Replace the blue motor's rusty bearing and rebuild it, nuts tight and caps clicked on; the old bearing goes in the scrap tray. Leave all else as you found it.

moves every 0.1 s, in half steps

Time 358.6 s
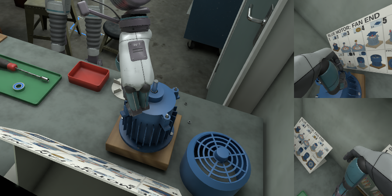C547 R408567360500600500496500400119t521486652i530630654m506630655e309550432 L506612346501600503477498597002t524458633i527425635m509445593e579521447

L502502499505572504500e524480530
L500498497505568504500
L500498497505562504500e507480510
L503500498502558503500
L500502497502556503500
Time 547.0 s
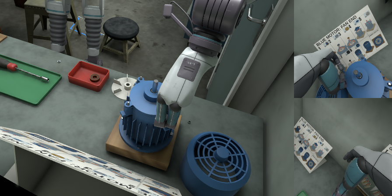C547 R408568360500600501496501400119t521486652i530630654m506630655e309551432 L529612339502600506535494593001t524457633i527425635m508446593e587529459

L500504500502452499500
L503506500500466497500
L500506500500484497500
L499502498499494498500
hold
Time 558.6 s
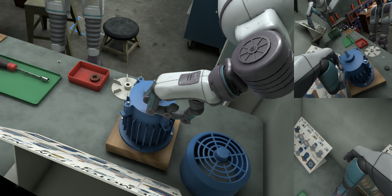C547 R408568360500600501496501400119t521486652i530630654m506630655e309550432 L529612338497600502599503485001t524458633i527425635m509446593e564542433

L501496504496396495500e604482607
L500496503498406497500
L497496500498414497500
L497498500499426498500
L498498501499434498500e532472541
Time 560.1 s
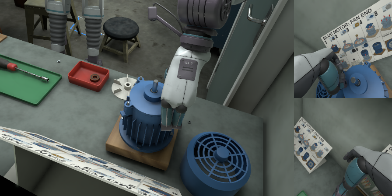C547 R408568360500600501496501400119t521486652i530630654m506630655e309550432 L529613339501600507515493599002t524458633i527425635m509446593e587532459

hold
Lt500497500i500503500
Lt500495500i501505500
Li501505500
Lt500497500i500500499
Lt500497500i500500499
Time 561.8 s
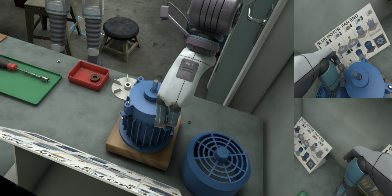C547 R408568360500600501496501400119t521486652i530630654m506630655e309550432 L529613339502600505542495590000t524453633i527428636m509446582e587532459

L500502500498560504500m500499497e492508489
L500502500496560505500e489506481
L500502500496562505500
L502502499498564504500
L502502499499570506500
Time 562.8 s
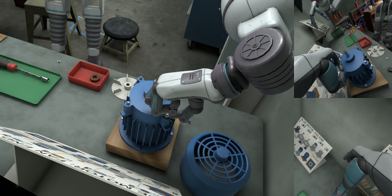C547 R408568360500600501496501400119t521486652i530630654m506630655e309550432 L528613338493600500596507472000t524453633i527429636m509445579e564542434

L499500498504582502500
L499500498504562499500
L499500498503542498500
L500500500502522496500
hold
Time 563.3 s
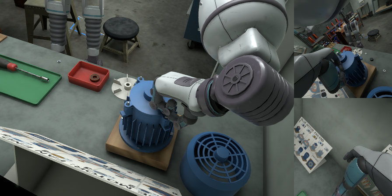C547 R408568360500600501496501400119t521486652i530630654m506630655e309550432 L528613338493600505570509429000t524453633i527429636m509445579e546542420

hold
Lt501495498i501507496
Lt500499499i500502499
Lt500501500i500499500
hold
Lt500502500i500498500
Lt500503500i500497500m500501503
Lt500503500m500501507
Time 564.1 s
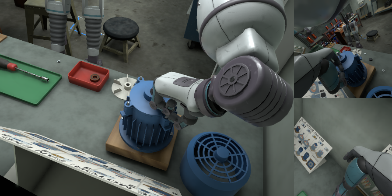C547 R408568360500600501496501400119t521486652i530630654m506630655e309550432 L528613338494600506569508429000t524455633i527427636m509445580e546542420

Li500499499m500501509
L500500500500498500500m500500508
L500500500500492500500
L500500500500478500500m500500503e526496516
L501496502499446498500m500500502
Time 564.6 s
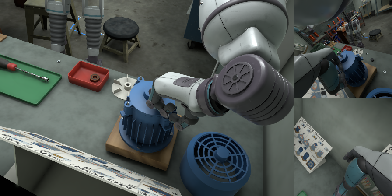C547 R408568360500600501496501400119t521486652i530630654m506630655e309550432 L528613338494600506575508434001t524457633i527426635m509446590e548541421

L503492500498414497500m500500502
L505492504496396495500e626492606
L504494505496390495500e619484614
L501496504496398495500
L500496503498408497500
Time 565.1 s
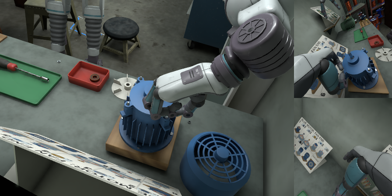C547 R408567360500600500496500400119t521486652i530630654m506630655e309550432 L529612338500600501598500518001t524457633i527426635m509446592e576539445

L497502502498416497500e557474570
L498500501498428497500
L498498501499436498500
L500500503502438499500
L500500503500440497500
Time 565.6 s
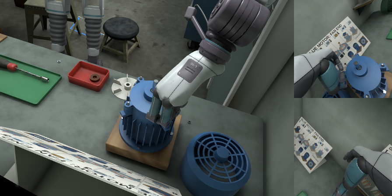C547 R408568360500600501496501400119t521486652i530630654m506630655e309550432 L529612339502600503566496575001t524457633i527426635m509446592e586532457

L498502501502440496500
L498504501503440498500
L498504501502446499500e504504505
L498506501500456497500
L498506501500470497500
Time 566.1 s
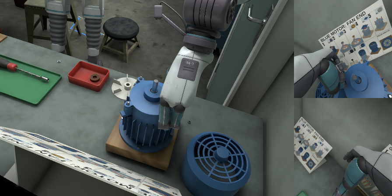C547 R408568360500600501496501400119t521486652i530630654m506630655e309551432 L529613339501600507521493598001t524457633i527426635m509446592e587531459

hold
L500500500
hold
hold
Lt500497500i500504500
Lt500495500i500505500
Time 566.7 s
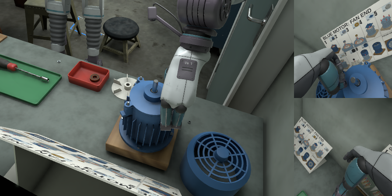C547 R408568360500600501496501400119t521486652i530630654m506630655e309550432 L529613339501600507515493599000t524457633i527426635m509446592e587531459

hold
Lt500497500i500500499
Lt500501500i500501499
Lt501498499i501505498m500500499
Lt501496498i501508497m500500496
Lt501494497i502510496
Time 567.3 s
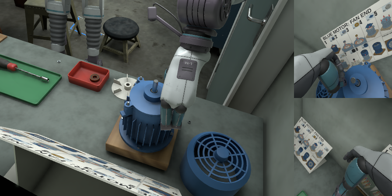C547 R408568360500600501496501400119t521486652i530630654m506630655e309550432 L529613339501600507515493599000t524453633i527428636m509446591e587531459

Lm500500496
Lt501493496m500500496
Lm500500496
Lm500500496
L500502503500504500500m500500496
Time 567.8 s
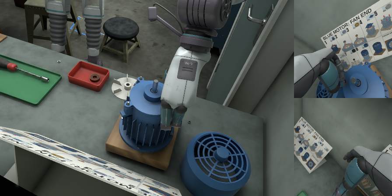C547 R408568360500600501496501400119t521486652i530630654m506630655e309550432 L529613339501600507515493599000t525453633i527428636m509446584e587531459

L500502503500510500500
L500502503498526501500m500500496
L498502501497546502500
L498502501497556502500
L498502501497560502500m500498499
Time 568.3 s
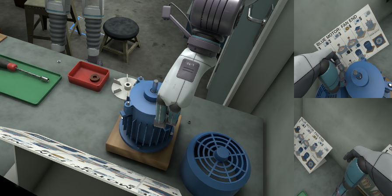C547 R408568360500600501496501400119t521486652i530630654m506630655e309550432 L529613339502600504544495590000t525453633i527428636m509446579e587532459

L500502500498562504500
L500502500498562504500
L500502500496560505500
L500502500496564505500
L502502499499572506500
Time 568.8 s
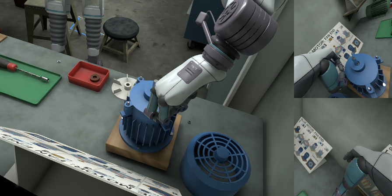C547 R408568360500600501496501400119t521486652i530630654m506630655e309550432 L529613339501600500586500550000t524453633i527429636m509444579e583538454

L502502499500580507500
L500502497500590507500e429520418
L500502497500602507500
L499502498502604506500
L499502498505594504500e386496400
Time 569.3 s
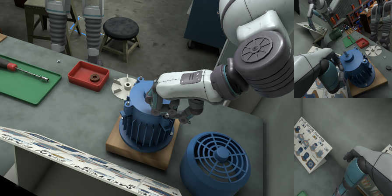C547 R408568360500600501496501400119t521486652i530630654m506630655e309550432 L528613338493600501594507467000t524453632i527429637m509444579e563544433

L499502498504576499500
L499500498503556498500
L500500500503536498500
hold
L500500500502504496500t501494498i501508495
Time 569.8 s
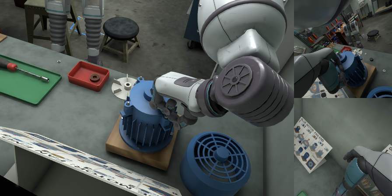C547 R408568360500600501496501400119t521486652i530630654m506630655e309550432 L528613338493600506570509429000t524454632i527429636m509444579e546543420

Lt501495499i501507496
Lt501497500i501504497
Lt501499499i501503498
Lt500500499i500501500
Li500499500
Lt500501499
Lt500502500i500498500
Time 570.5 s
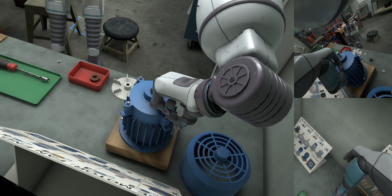C547 R408568360500600501496501400119t521486652i530630654m506630655e309550432 L528613338494600506570509429000t524454632i527429636m509444579e546543420

Lt500504501i499496500m500501504
Lt500503501m500502508
Li499498499m500502509
L500502500500496500500m500500507
L500500500500490500500
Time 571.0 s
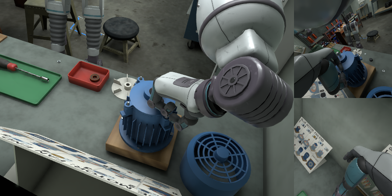C547 R408568360500600501496501400119t521486652i530630654m506630655e309550432 L528613338494600506570509429002t524458633i527425635m509446588e546543420

L500498500499470498500m500500502
L502494499498436497500m500500502e582498559
L504492502496406495500i500501500m500500502
L505492504496392495500m500500502e628494612
L504496505495392496500m500500502e615488615
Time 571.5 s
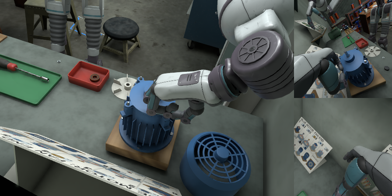C547 R408568360500600501496501400119t521486652i530630654m506630655e309551432 L529613338498600502599503485002t524458633i527426635m509446591e567542436

L500496503496402495500
L498496501498410497500e570472583
L497502502498420497500
L498500501499430498500e539470548
L498498501499438498500
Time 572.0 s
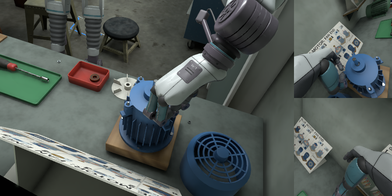C547 R408568360500600501496501400119t521486652i530630654m506630655e309550432 L528612339502600502579497561002t524458633i527426635m509446593e584535455

L501500502500440497500
L498498501500440497500
L498500501502440499500
L498504501503440498500e504502509
L500506500500448497500e501516504
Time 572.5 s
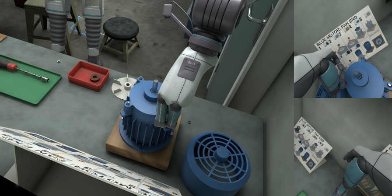C547 R408568360500600501496501400119t521486652i530630654m506630655e309550432 L529612339501600506534493594002t524458633i527426635m509446593e587532460

L500506500500460497500
L500504500500476497500
L499498498
hold
L498502501500500500500
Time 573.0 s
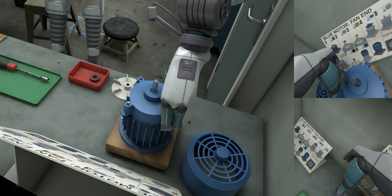C547 R408568360500600501496501400119t521486652i530630654m506630655e309550432 L529613339501600507515493599002t524458633i527426635m509446593e587533460

hold
Lt500499500i500501500
Lt500495500i501505500
hold
Li500502500
Lt500497500i500500499
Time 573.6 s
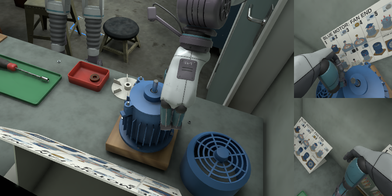C547 R408568360500600501496501400119t521486652i530630654m506630655e309550432 L528613339501600507515493599000t524453633i527428636m509446593e587533459

Lt500500499i500503499
Lt501497498i501506497m500500497
Lt501495497i502509496m500501496
Lt501493496i502510495
Lm500500496
L500502503500502500500m500500496
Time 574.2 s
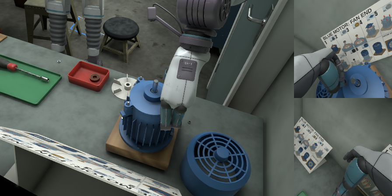C547 R408568360500600501496501400119t521486652i530630654m506630655e309550432 L528613339501600507515493599000t524454633i527429636m509446587e587533459

L500502503500508500500m500500496
L501500502500514500500t501493497m500500496
L501502502498532501500m500500496e501494502
L501502502497550502500
L501502502497560502500m500500497
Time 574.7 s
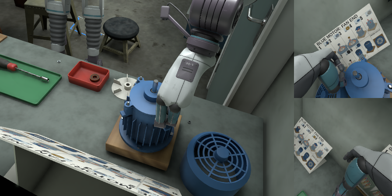C547 R408568360500600501496501400119t521486652i530630654m506630655e309550432 L529613339502600505543495590000t525453633i527428636m509446582e587533460

L500502500497562502500
L500502500496562505500m500499498e489508481
L500502500496562505500
L502502499496562505500
L502502499499568506500m500499499
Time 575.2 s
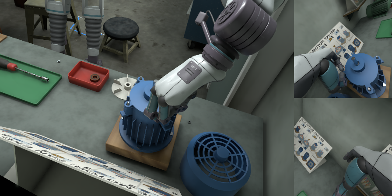C547 R408568360500600501496501400119t521486652i530630654m506630655e309550432 L528613339500600500586500551000t524453633i527429636m509445579e584537455

L502502499499576506500e456524443
L500502497500582507500
L500502497500594507500
L500502497500604507500e397512392
L500502497504600505500
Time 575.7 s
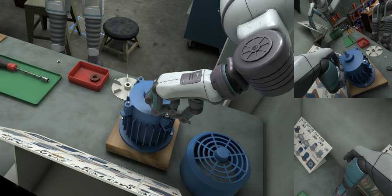C547 R408568360500600501496500400119t521486652i530630654m506630655e309550432 L528613338493600501595507468000t524453633i527429636m509444579e566543436

L499502498504588502500
L499500498504568499500
L499500498504550499500
L500500500503528498500
L500500500
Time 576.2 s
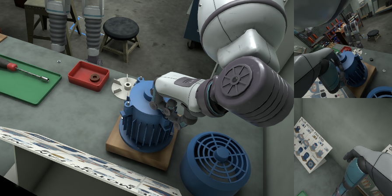C547 R408568360500600501496501400119t521486652i530630654m506630655e309550432 L528613338493600506570509429000t524453633i527429636m509444579e546543420

L500500500500502497500
hold
Lt500494497i501508495
Lt500498499i500503498
Lt500501500i501500500
Li500499500
Lt500501500
Lt500502500i499497500m500500501
Lt500503500m500501507
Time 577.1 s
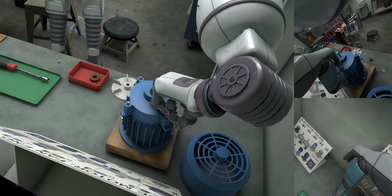C547 R408568360500600501496501400119t521486652i530630654m506630655e309550432 L528613338494600506569508429000t524455633i527427636m509444579e546542420

Li500498499
Lm500500507
Lm500500507
hold
L500500500500494500500
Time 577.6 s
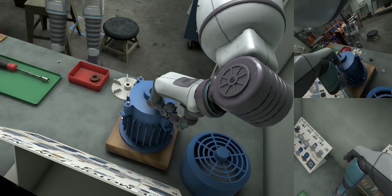C547 R408568360500600501496501400119t521486652i530630654m506630655e309550432 L528613338494600506570508429001t524457633i527426635m509446590e546542420

L500500500500486500500e517494510
L503498500499456498500
L503492500498422497500m500500501
L505492504496398495500e625498602
L504494505496390495500m500500502e625488615
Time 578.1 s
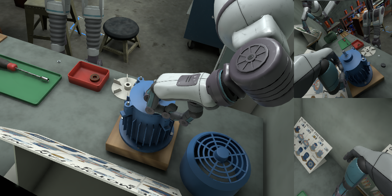C547 R408568360500600501496501400119t521486652i530630654m506630655e309550432 L528613338497600503596504473001t524457633i527426635m509446592e564542433

L501496504496396495500
L500498503498406497500
L497496500498414497500e563474578
L497498500498424497500
L498498501499434498500
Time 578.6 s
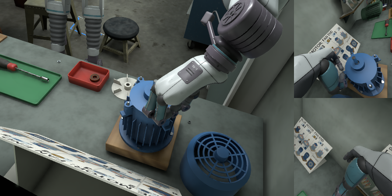C547 R408568360500600501496501400119t521486652i530630654m506630655e309550432 L529612338502600502584498555001t524457633i527426635m509446593e583536454

L500500503500438497500
L501498502500438497500
L498500501500440497500e512476513
L500504500500440497500
L497504500500444497500e502508506
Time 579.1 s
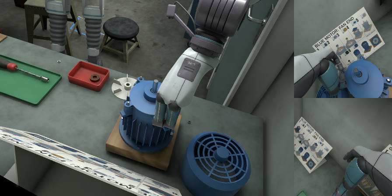C547 R408568360500600501496501400119t521486652i530630654m506630655e309551432 L529613339502600506540494591001t524457633i527426635m509446593e587531459

L499502498502452499500
L500504500502466499500
L500504500500484497500
L500502500
hold
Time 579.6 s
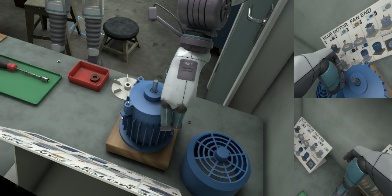C547 R408568360500600501496501400119t521486652i530630654m506630655e309550432 L529613339501600507515493599001t524457633i527426635m509446593e587533459

L500500500500500500500
Lt500498500i500503500
Lt500496500i500505500
Lt500496500
Lt500496501i500500499
Lt500497500i500499499
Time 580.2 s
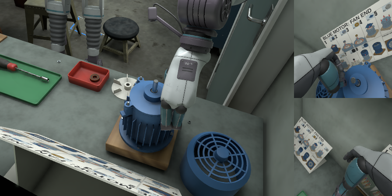C547 R408568360500600501496501400119t521486652i530630654m506630655e309550432 L529613339501600507515493599000t524454633i527428636m509446593e587533459

Lt500499499i500504498
Lt502490494i503514494m500500497
Lt503481488i505523487m500501496
Lt504476484i506526483
Lm500500496
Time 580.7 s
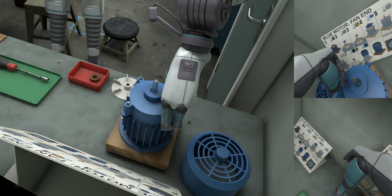C547 R408568360500600501496501400119t521486652i530630654m506630655e309550432 L529613339501600507515493599000t525453633i527428636m509446590e587533459

Lt504475483i506526482m500500496
Lm500500496
L498502501500502500500m500500496
L498502501500508500500
L498502501498520501500m500500496
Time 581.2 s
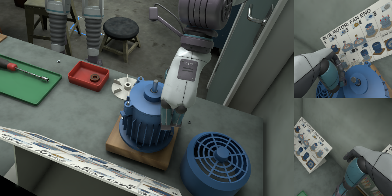C547 R408568360500600501496501400119t521486652i530630654m506630655e309550432 L529613339501600507518493598000t525453633i527428636m509446584e587533459

L498502501498540501500e503492500
L498502501497554502500m500499497
L498502501497560502500
L498502501497560502500
L498502501497560502500m500499498e487508482
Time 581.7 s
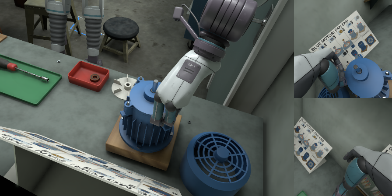C547 R408568360500600501496501400119t521486652i530630654m506630655e309551432 L529613339502600503560496580000t525453633i527428636m509445580e586534458

L498502501496562505500
L500502500497568507500
L500502500499572506500e466524456
L500502500499578506500
L499502498499584506500
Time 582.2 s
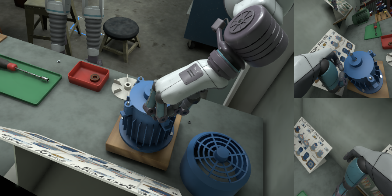C547 R408568360500600501496501400119t521486652i530630654m506630655e309550432 L529613338498600499596502526000t525453633i527428637m509444578e579539448

L499502498500588507500e422518416
L499502498502590506500
L499502498502588503500
L497502500504582502500e398498413
L498502501504568499500
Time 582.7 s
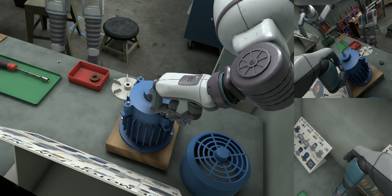C547 R408568360500600501496501400119t521486652i530630654m506630655e309550432 L528613338492600503585508448000t525452633i527428637m509444578e555542426

L498502501503550498500
L498500501502530496500
L501500502502512496500
hold
hold
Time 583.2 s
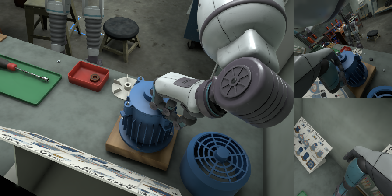C547 R408568360500600501496501400119t521486652i530630654m506630655e309550432 L528613338493600506569509429000t525453633i527428637m509444578e546542420

Lt502482490i504520488
L501502502t500495497i501506497
Lt500501500i500499500
hold
Lt500501500i500498500
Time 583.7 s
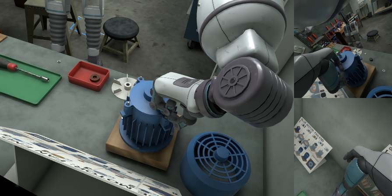C547 R408568360500600501496501400119t521486652i530630654m506630655e309550432 L528614338494600506570509429000t524454633i527428637m509444578e546542420

Lt500501500
Lt500504500i499495500
Lt500503500
Li499495500
hold
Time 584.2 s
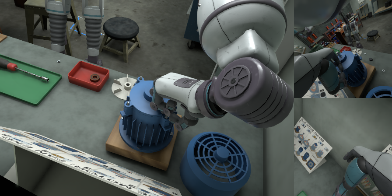C547 R408568360500600501496501400119t521486652i530630654m506630655e309550432 L528614338494600506570509429002t524457633i526424636m509444578e546542420

hold
L498500501
Li499497501
L498500501499494498500
L498500501499478498500
L501496502498444497500i500498501e573498551
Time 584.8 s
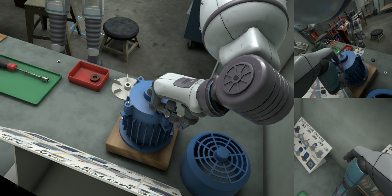C547 R408568360500600501496501400119t521486652i530630654m506630655e309550432 L528614338494600505578508438004t524457633i526422636m509444578e548542421

L504492502496414495500i500500501
L506492505496396495500m500500502e626494606
L504496505496390495500i500503499m500501507e620488616
L501496502496398495500t500501500i501503498m500502509
L498498501498408497500i501503498m500502509
